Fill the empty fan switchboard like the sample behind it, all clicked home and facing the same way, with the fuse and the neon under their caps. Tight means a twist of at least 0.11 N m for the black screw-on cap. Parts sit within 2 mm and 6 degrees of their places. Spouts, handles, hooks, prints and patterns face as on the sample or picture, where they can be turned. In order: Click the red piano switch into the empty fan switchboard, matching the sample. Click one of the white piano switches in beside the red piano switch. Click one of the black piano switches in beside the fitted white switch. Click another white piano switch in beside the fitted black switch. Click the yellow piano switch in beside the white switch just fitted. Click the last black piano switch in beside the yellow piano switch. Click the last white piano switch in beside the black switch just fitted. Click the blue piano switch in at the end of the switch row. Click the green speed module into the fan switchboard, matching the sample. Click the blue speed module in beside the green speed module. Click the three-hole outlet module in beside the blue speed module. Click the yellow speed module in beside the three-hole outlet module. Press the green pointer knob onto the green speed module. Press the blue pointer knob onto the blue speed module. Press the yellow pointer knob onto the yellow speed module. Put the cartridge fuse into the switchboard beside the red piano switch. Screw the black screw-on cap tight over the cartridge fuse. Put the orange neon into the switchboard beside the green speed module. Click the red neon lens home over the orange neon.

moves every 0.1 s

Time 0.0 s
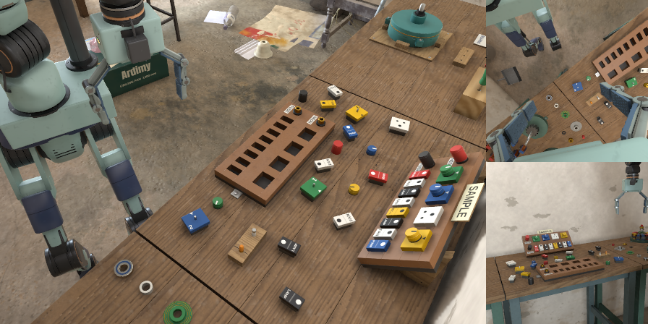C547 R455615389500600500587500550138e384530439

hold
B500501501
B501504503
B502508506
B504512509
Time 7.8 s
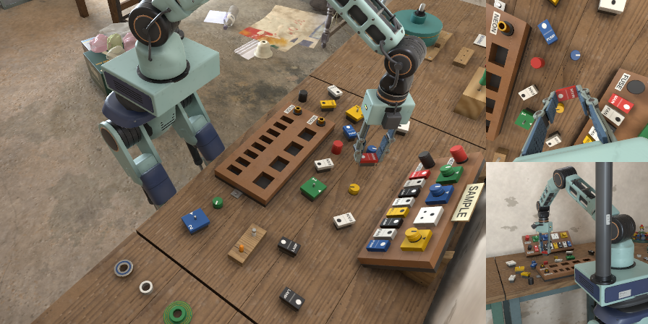C547 R582673419501600499599499512044e516566461

R465494532500450501500
R464499533500449501500e474470509
R464500533501448501500
R465500533501448501500
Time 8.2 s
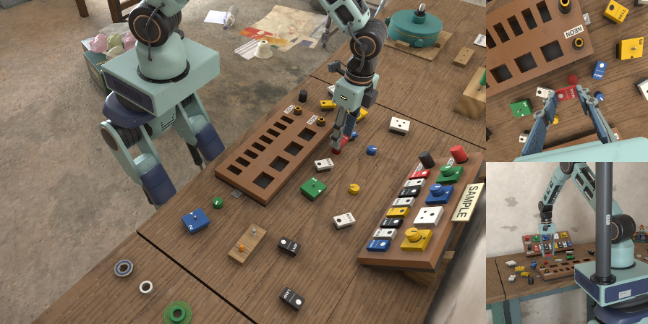C547 R566673434501600499563500578044e504552464

R466500532500449501500
R465500532500449501500
R464500533501449501500
R465500532501449501500
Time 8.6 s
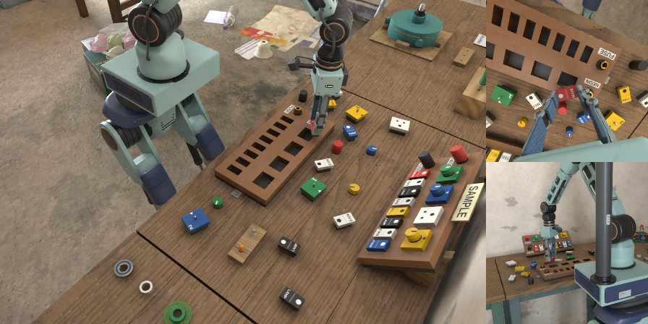C547 R551673448501600500491500600044e492543466

R466500532500450501500
R467499531500452501500
R469500528501455501500
R478500520501467501500
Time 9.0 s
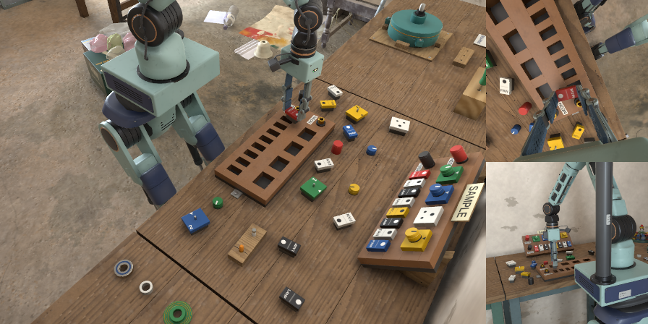C547 R538673461500600500429501571044e481537468

R486500513500479501500
R494500506500490501500
hold
R500500500501500500500
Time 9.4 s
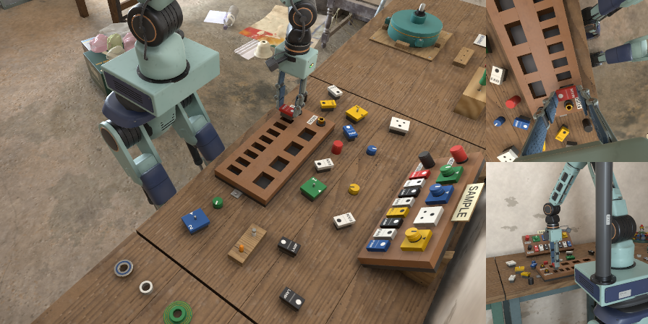C547 R535673463500600500420500561044e479536469

hold
hold
R500503501
R501507501
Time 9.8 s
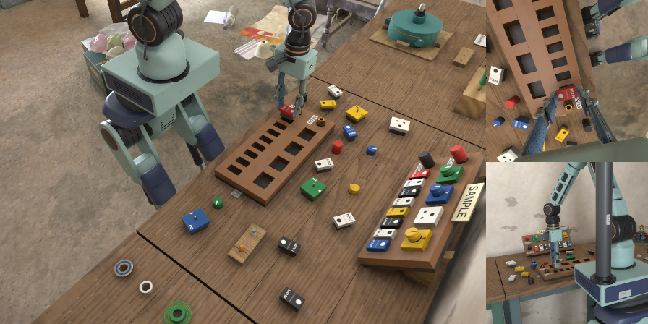C547 R535674463500600500421500561044e479536468

R501509501
R500510500
R499511500
R500512500
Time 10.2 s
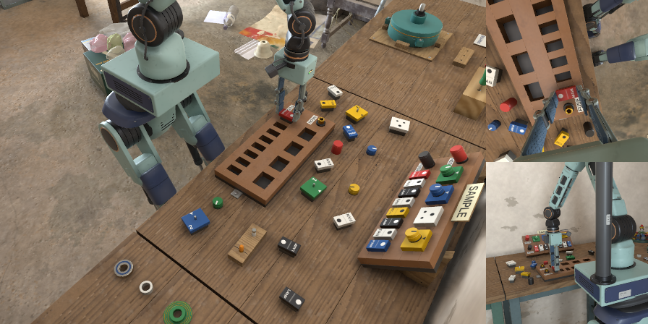C547 R536678463500600500421500561044e483538467

R499514500
R500516500
R500515500
R500514500500500500500
